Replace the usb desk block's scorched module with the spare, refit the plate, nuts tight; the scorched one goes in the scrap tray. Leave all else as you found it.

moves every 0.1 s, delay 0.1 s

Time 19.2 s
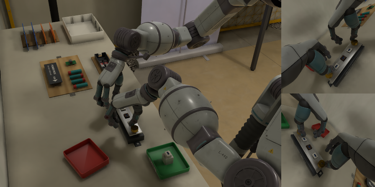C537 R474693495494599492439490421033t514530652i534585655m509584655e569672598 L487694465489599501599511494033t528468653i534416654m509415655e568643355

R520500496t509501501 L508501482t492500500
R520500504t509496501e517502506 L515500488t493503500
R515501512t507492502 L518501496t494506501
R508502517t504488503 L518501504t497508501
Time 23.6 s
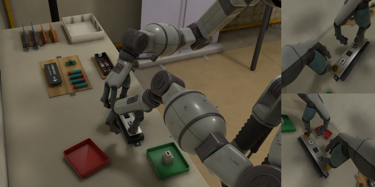C537 R482692495493599492439490421028t527535653i534585655m509584655e575672601 L492693458489599501599511494027t518463652i534416654m509415655e574642350

R494501516t495494501 L510501515t503508502
R488500513t493495500 L504501518t507507502
R483501509t491498500 L497501519t510503502
R481501501t491503499 L489501516t510498501
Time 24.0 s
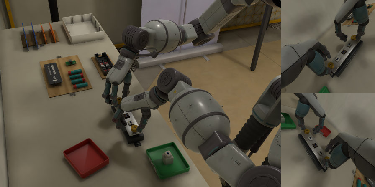C537 R480692500494599492439490422039t526525654i534585655m509584655e574669604 L496693463489599501599511494040t516475654i534416654m509415655e571645354

R483500493t494506499 L483501509t507494500e487498510
R489500485t497508499 L482500500t503491499
R496499481t500508499 L483499492t500493499
R506500482t503506500 L490499486t497494499
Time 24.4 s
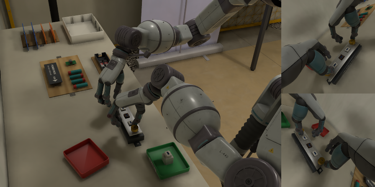C537 R474693497494600492439490421035t516529653i534585655m509584655e569671599 L489694466490599500599510494036t527471654i534416654m509415655e567644356

R513499485t505505500 L496499481t495496499
R518500494t507501501 L505500482t494499499
R520500502t507497501 L513501486t493502500
R516501510t506493501e516500510 L517501494t495505500e510498490
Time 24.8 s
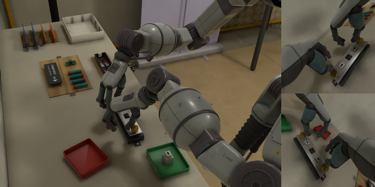C537 R479692493494599492439490421024t519540652i534585655m509584655e571672599 L488693459489599501599511494026t524461652i534416654m509415655e572642351

R510501516t504489502 L518501502t496508501
R502501518t500487502 L515500510t499510502
R494501518t496488502 L511501515t502510502
R487501513t494490501 L503501518t506508502
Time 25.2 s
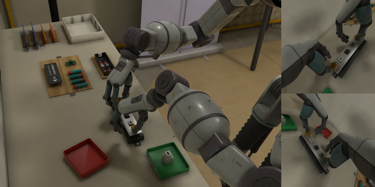C537 R482692498494599492439490421031t529533653i534585655m509584655e575670604 L495693459489599501599511494033t514468652i534416654m509415655e573643351

R483501509t492495500 L496501518t508502501
R482501501t492501500 L489501514t507497500
R483500493t494505500 L485501508t504494500e487499510
R490501486t497505500 L483500500t501492499e490495504
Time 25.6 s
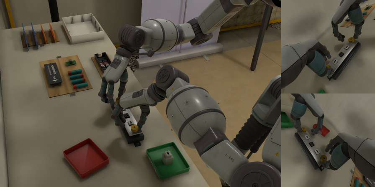C537 R476692501494599492439490422040t519524654i534585655m509584655e571670602 L493693466489599501599511494040t524476654i534416654m509415655e568645356

R496500482t500507499 L483500493t499493499
R500499487t503506499 L490499494t497495499
Rt505505499 L497500497t495498500
Rt505502500 Lt496500500
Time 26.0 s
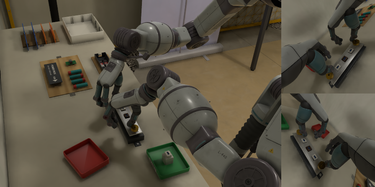C537 R474692495494600492439490421032t517532653i534585655m509584655e568672598 L487693465489599501599511494031t524467653i534416654m509415655e567643356

Rt505500500 Lt496501500
Lt497502500
Rt504497501 Lt498503500
Rt503496501 Lt498504501
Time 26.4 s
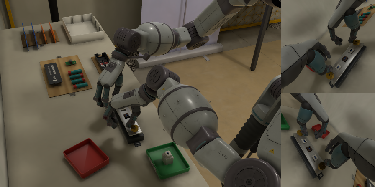C537 R474692495494599492439490421028t521535652i534585655m509584655e568672598 L487693465489599501599511494030t521465653i534416654m509415655e567644356

Rt503495502
Rt503494502 Lt498505501
R505501497t502493502 L501500494
R512501492t502493501 L500500486t498506500
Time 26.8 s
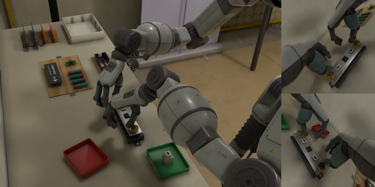C537 R474692495494599492439490421029t522535653i534585655m509584655e568672598 L487693465489599501599511494030t521466653i534416654m509415655e568643356

R518501493t503492501 L505501482
R520501500t502490501 L512501485t498508501
R517501509t501489501 L517500492
R511501516t498490501 L518499501t501507501e507499495
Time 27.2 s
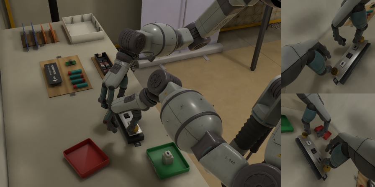C537 R481692493494599492439490421032t526532653i534585655m509584655e573672600 L490694458489599501599511494034t518469653i534416654m509415655e573643350

R502500517t497495501 L514500508t503504500
R495501515t497498500 L509500513t503501500
R489501512t497504499 L503501515t504498500
R486500508t498506499 L497500515t503496500
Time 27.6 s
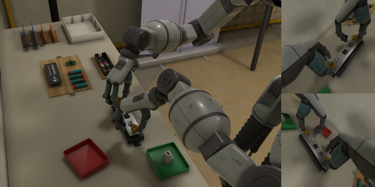C537 R481692500494599492439490422039t523524654i534585655m509584655e574669605 L496693462489599501599511494040t520476654i534416654m509415655e572644352

R485500501t499507499 L492500514t503494500
R485500494t500507499 L486500510t501492500
R489501487t501507499 L483500502t500492499e490496505
R494500482 L482501494t498493499e494493499
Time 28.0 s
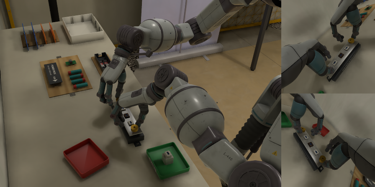C537 R475692500494599492439490421034t519529653i534585655m509584655e569670602 L492693467489599501599511494036t524471654i534416654m509415655e568645357

R503501482t503504500 L487500487
R512500484e504509490 L494500482t496498499
R518500491t503499501e511507496 L503500481t496501500
R520500500t502496501e514503505 L511500485t497503500
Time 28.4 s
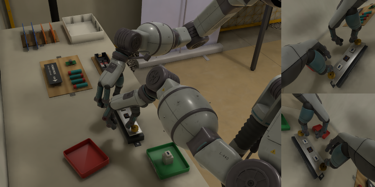C537 R477692492494599492439490421027t521537652i534585655m509584655e570673598 L487694461489599500599511494028t522464652i534416654m509415655e570642353

R516500509t501494501 L516500493t498505501
R510501515t499493501 L518501501t500505501
R502500518t498493501 L515499507t502505501
R497501519t496494501 L512500513t504504501
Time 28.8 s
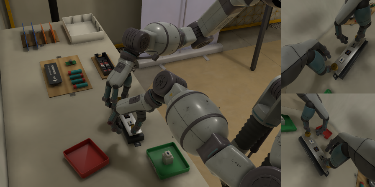C537 R483692496494599492439490422030t526534653i534585655m509584655e575671603 L494693458489599501599511494032t517467653i534416654m509415655e574643350

R495502515502500499500t494496500 L508502512500500497500e493502508
R498504509504500496500 L505504507499500494500t505499500e491497506
R501504504505500495500t498501500 L503504502499500492500
R502503502505500496500t500503500 L502503500500500493500t501498500
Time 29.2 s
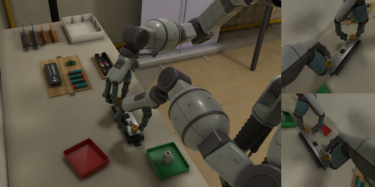C537 R482693502497600496438495421036t520528654i534585655m509584655e573668605 L498694462495600500600505494035t522471653i534416654m509415655e571643353

R501502501504500498500t501503500 L502501499
L501500500500500499500t499499500
hold
Rt501502500i499499500m500499500 Lt499499500m500501500
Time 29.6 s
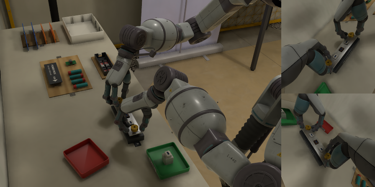C537 R482694502500600500438500421033t521531654i534585655m509584655e571668605 L498695462500600500600500494033t522469653i534416654m509415655e571643353

R500500500t500505500i499496500m500496500 Lt500496500i500503500m500504500
Rt500506500i500495500m500495500 Lt500494500i500504500m500506500
Rt500505500i500495500m500495500 Lt500495500i500504500m500506500
Rt501508498i500496499m500497499 Lt500499500i500501501m500501500
